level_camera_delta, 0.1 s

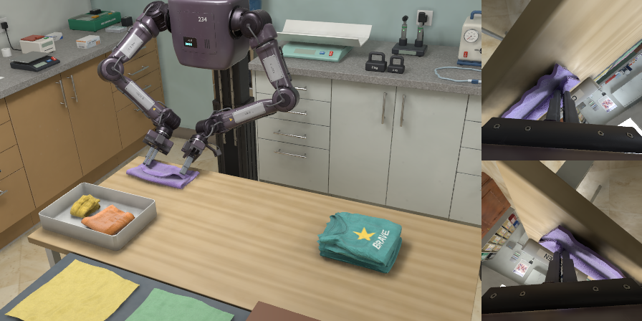R -416 957 1796, -41 50 -76, 82 57 -7, 3. L -266 956 1702, -42 50 -76, 39 -66 -64, 4. Base. Camera 985, -2 47 88, 100 5 0

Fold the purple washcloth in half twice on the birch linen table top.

R500500500500500500501 L499502499500500500499 B500500500
